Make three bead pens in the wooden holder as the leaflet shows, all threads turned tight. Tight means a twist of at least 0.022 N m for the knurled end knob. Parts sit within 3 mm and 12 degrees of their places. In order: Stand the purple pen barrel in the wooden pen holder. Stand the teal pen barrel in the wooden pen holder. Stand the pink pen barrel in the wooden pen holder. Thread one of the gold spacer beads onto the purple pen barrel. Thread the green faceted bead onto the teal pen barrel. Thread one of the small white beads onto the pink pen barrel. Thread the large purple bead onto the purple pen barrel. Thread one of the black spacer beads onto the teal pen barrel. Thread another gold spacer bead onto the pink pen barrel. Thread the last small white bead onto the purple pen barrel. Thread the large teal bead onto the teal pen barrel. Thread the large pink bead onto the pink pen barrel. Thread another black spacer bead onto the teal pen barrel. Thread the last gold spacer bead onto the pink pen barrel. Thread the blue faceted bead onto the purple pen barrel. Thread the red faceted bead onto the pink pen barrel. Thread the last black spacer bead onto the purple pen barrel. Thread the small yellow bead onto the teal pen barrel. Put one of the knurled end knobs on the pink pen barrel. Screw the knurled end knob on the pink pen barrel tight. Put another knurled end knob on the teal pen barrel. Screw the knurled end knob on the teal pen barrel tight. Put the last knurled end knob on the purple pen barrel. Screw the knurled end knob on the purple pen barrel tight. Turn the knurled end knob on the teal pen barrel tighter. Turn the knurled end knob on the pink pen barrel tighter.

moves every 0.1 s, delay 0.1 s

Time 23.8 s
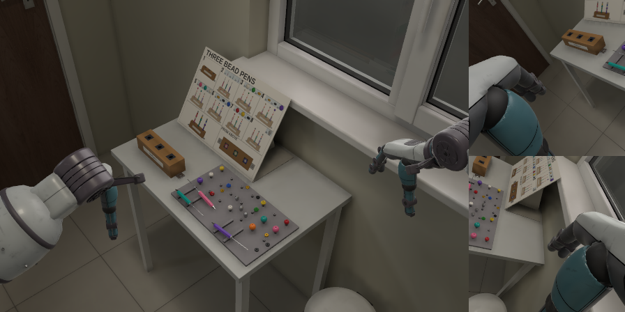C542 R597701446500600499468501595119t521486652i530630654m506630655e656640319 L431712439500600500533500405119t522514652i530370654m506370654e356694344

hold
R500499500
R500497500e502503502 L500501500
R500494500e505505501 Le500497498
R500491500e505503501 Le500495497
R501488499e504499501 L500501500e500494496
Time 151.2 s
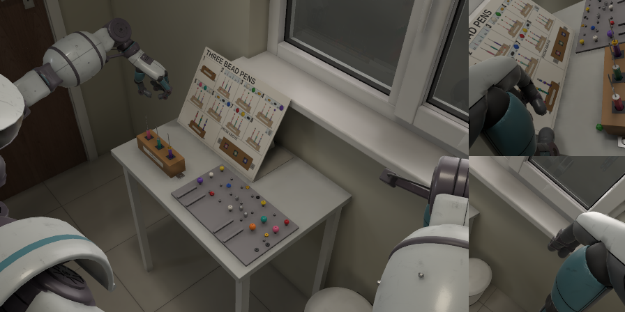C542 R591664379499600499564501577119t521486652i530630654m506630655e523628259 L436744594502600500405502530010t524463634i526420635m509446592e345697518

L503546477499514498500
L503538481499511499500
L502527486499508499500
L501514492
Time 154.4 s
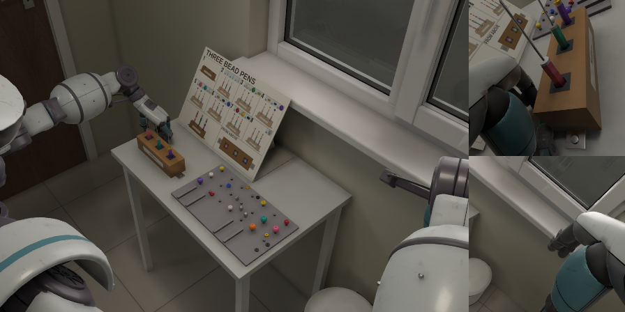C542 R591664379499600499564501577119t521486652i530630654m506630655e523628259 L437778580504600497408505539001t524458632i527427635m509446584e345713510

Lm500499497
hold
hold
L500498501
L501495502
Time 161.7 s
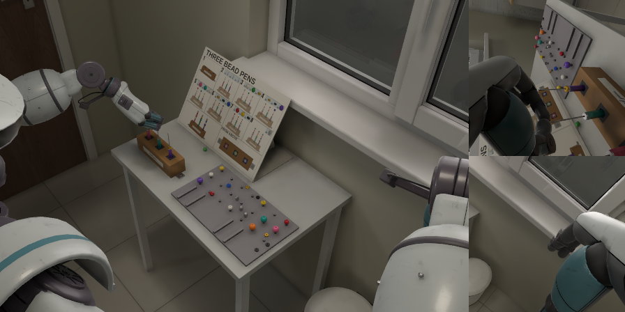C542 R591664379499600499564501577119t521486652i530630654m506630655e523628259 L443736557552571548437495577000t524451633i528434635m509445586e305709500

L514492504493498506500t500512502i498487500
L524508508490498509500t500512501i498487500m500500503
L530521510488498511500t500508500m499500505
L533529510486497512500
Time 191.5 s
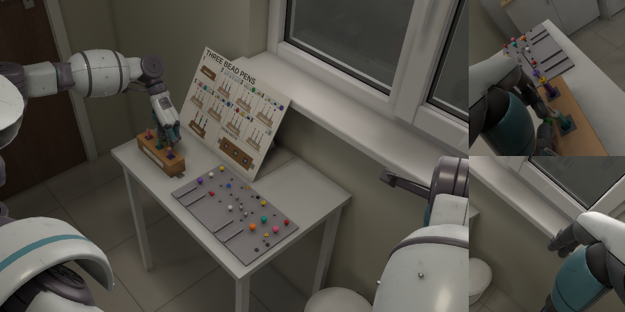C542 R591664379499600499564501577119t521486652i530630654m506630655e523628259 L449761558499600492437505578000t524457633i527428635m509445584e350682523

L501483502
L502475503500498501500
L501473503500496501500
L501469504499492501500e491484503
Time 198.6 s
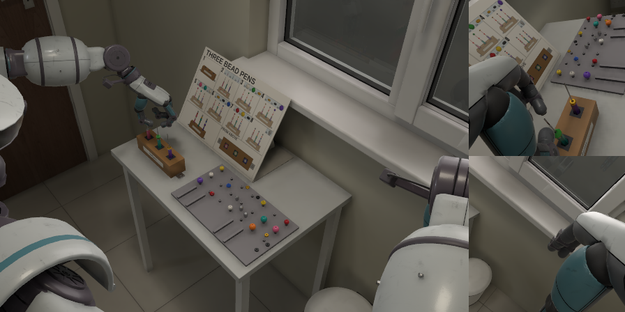C542 R591664379499600499564501577119t521486652i530630654m506630655e523629259 L443741556500599486400501508010t524464633i526420635m509446593e319668520

L520477489
L517484491
L509493494
hold
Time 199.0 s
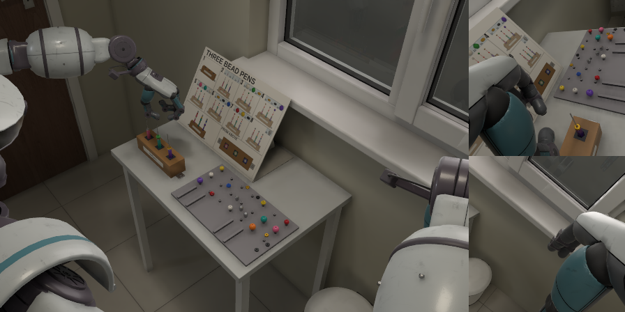C542 R591664379499600499564502577119t521486652i530630654m506630655e523629259 L450732552499599486400500508010t524464633i526420635m509446593e322664522

hold
hold
Li500500501
Lt501503505i499495507
Lt500515515i496480517
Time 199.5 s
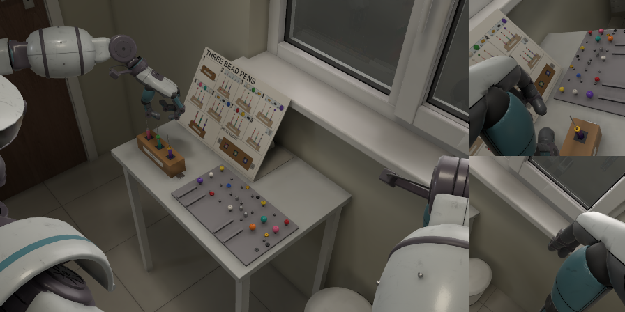C542 R591664379499600499564501577119t521486652i530630654m506630655e523629259 L450732552500599486400501508010t524464633i526420635m509446593e322664522

Lt500534520i496462518
Lt500540514i498462510
Lt499530505i499472500
Lt497518499i500487498
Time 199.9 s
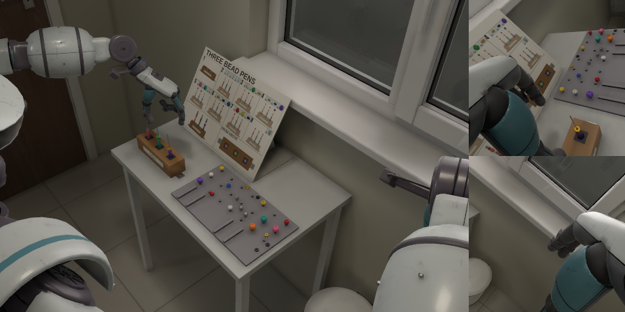C542 R591664379499600499564501577119t521486652i530630654m506630655e523629259 L450732552500599486400501508059t524494654i521383655m509446593e323664522

Lt498509498
Lt498505499
L501499499t499497501i500502501
L510495495501500499500t500492501i500503501
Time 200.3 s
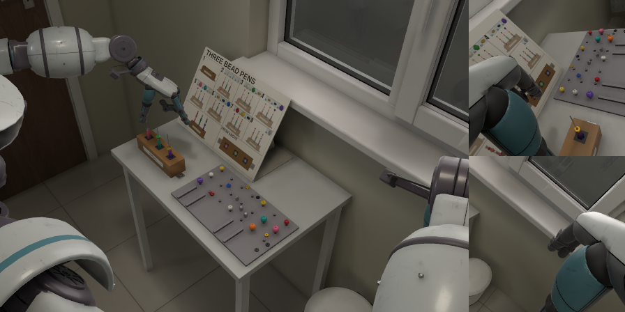C542 R591664379499600499564501577119t521486652i530630654m506630655e523629259 L450732552500599486400501508083t522512652i522372653m509446593e323664522

L521490489502501499500t500489501i500506501
L535490480503502499500t500488500i500509501
L545496475503503499500t500490499i500510500e529498507
L547510474504503499500t500490500i500510500e534503507
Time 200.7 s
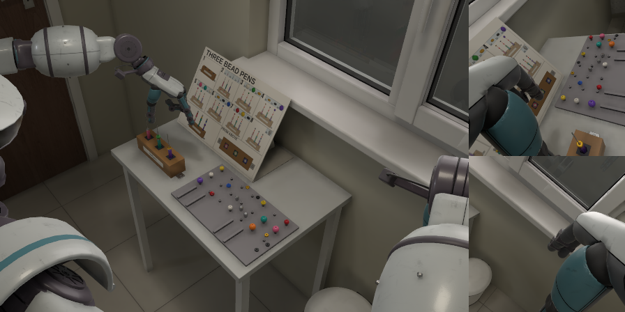C542 R590664379499600499564501577119t521486652i530630654m506630655e523629259 L458729548501599488400502509069t522501654i522379655m509446593e327664523

L543523476504503499500t500490500i500510500e535507506
L534539480504503498500t500489500i500511500e528515503
L527547484504503498500t500489500i500511500e525520501
L522553487504503498500t500490500i500511500e522523499
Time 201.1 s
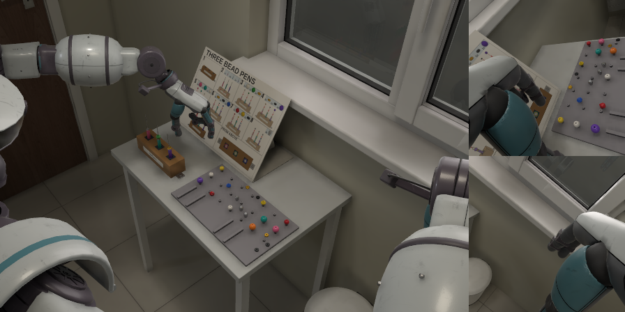C542 R591664379499600499564502577119t521486652i530630654m506630655e523629259 L475737538501600493401502514050t521489653i522392655m509446593e341666525

L521551488504503498500t500491500i500511500e521524498
L518543490503502498500t500491500i500511500e518520498
L513532492502501499500t500491500i501511500
L507516496502501499500t500491500i501511500
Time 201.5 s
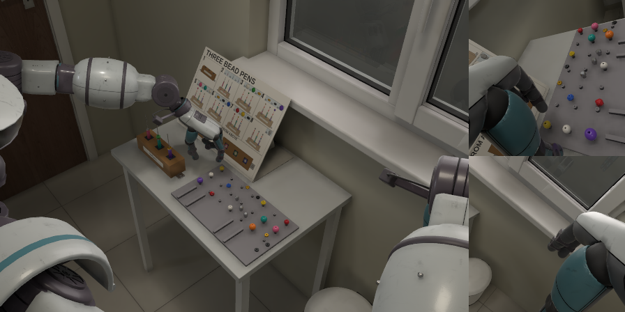C542 R591664379499600499564502577119t521486652i530630654m506630655e523629259 L484757533503600498402503518031t521477653i522406655m509446593e350675525

Lt500491500i501510500
L499500500t500498500i500505500
Lt500497500i500503500
Lt500500499i500502500
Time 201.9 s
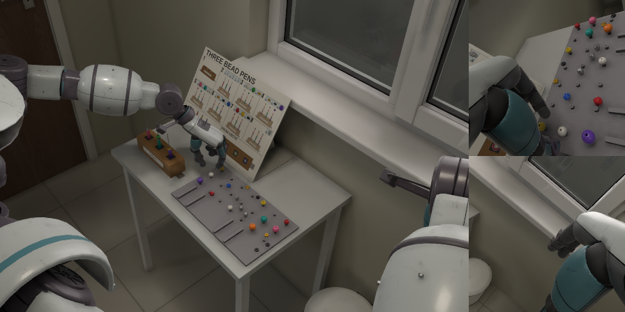C542 R591664379499600499564501577119t521486652i530630654m506630655e523629259 L486761533504600499402504519015t521467653i523418655m509446593e352677524

Lt501495499i501505499m500500499
Lt500498500i500501500m500500501
Lt500499500i500502500m499500500
Lt500496499i501505499m500500498
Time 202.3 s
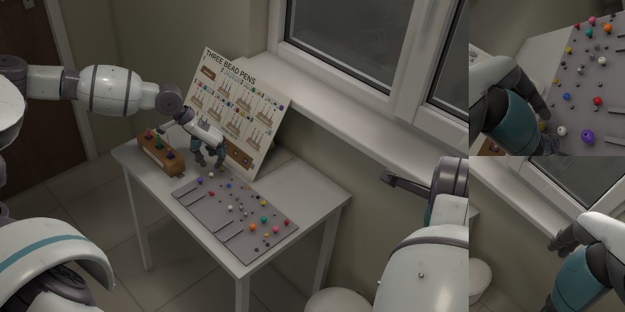C542 R591664379499600499564501577119t521486652i530630654m506630655e523629259 L486761532504600499402504519011t522465653i523421654m509446593e352677524

Lt500501500i500499500m500500501
Lt500500501m500500501
hold
hold
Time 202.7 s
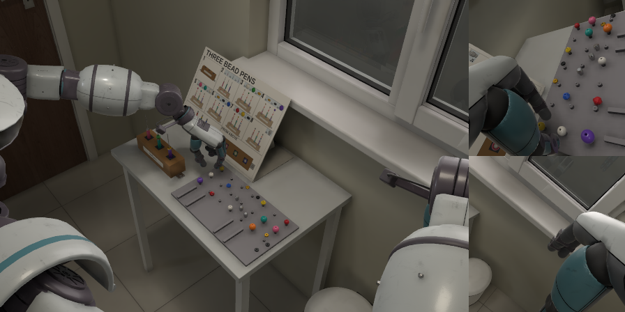C542 R591664379499600499564501577119t521486652i530630654m506630655e523629259 L486761532504600499402504519011t522465653i523420654m508446593e352677524

L500506497
L501511495
L501516495
L500515498
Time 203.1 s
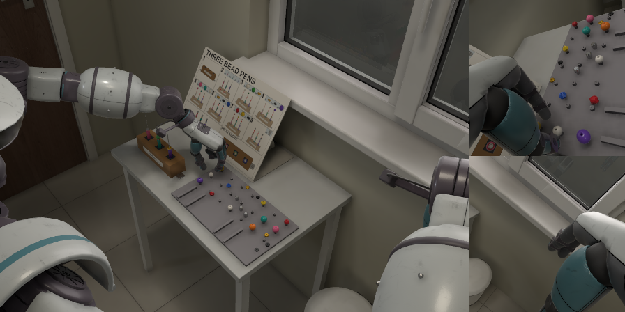C542 R591664379499600499564501577119t521486652i530630654m506630655e523629259 L486764531504600499402504519011t522465654i523420655m508446593e352678524

L499515499
L500512500
L500508500
hold
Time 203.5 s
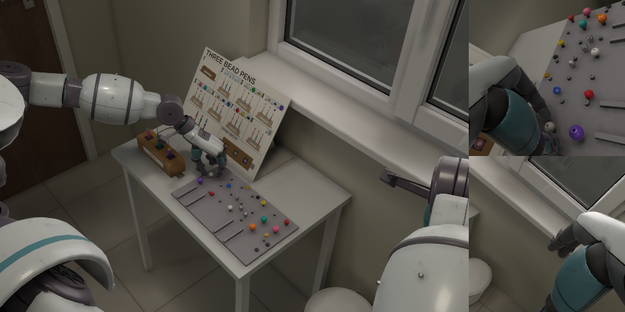C542 R591664379499600499564501577119t521486652i530630654m506630655e523629259 L486769531504600499402504519011t522464654i523420655m508446593e353682523

hold
L500500500t500497499i500501500
Lt500494500i500504501
Li500504500
Li500505500
Lt500495500i501507500
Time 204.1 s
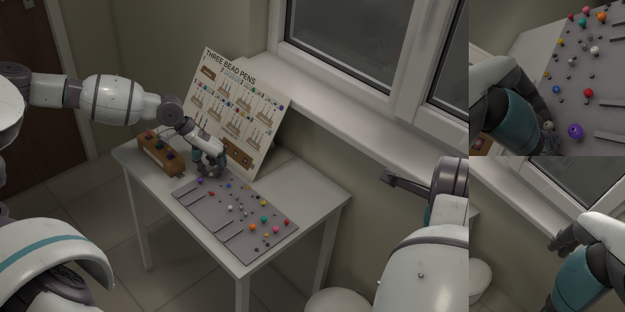C542 R591664379499600499564501577119t521486652i530630654m506630655e523629259 L486770531504600499402504519006t522460653i523422655m508446593e353682523

Lt500495500i501505500
Lt499499499i500502499
Lt500495498i501504498m500500498
Lt501492497i501508497m500501496
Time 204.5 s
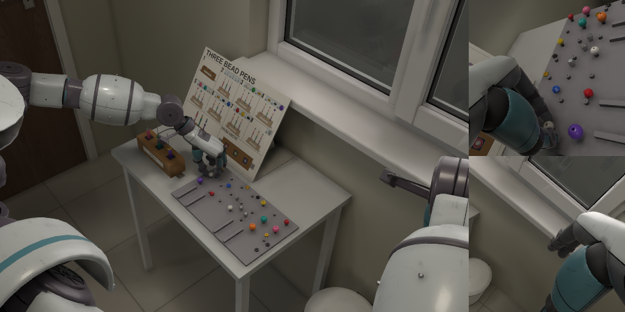C542 R591664379499600499564501577119t521486652i530630654m506630655e523629259 L486770531504600499402504519002t522458654i524426656m508446593e353682523

Lt501490497i501509497
Lm500500496
Lm500500496
Lm500500496
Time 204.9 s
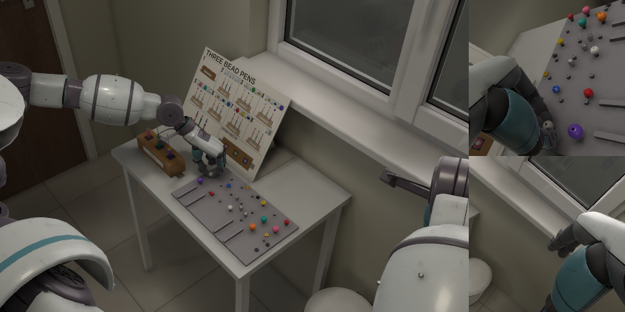C542 R591664379499600499564501577119t521486652i530630654m506630655e523629259 L486770531504600499402504519000t521457653i524427655m508446589e353682523

Lm500500496
hold
L500499500m500500496
L500493500e500494501
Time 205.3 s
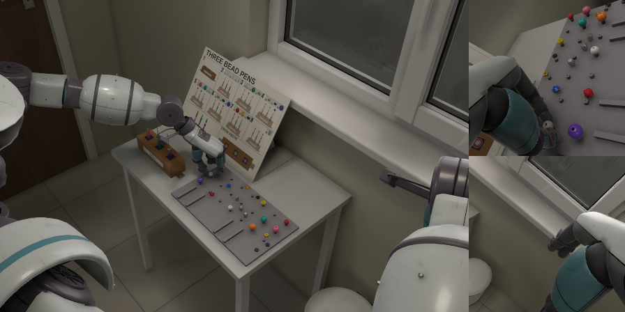C542 R591664379499600499564501577119t521486652i530630654m506630655e523629259 L486770531504600499402504519000t521457653i524427655m508446585e353682523

L499486500m500500496e498490502
L497475502e494486503
L492470505m500499498e489485503
L483463514e479484502
